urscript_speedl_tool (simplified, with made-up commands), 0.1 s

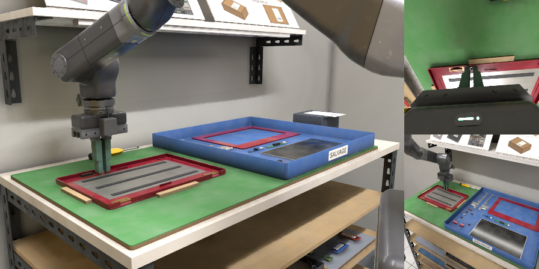R -223 238 832, 0 100 -1, 71 0 70, 7. Base. Camera 1064, 0 20 98, 100 0 0

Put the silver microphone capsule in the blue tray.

speedl(in_tool([0.002, 0.000, -0.014, 0.00, 0.00, 0.00]), a=5)
rq_move(255)
set_base([0.000, 0.000, 0.00])
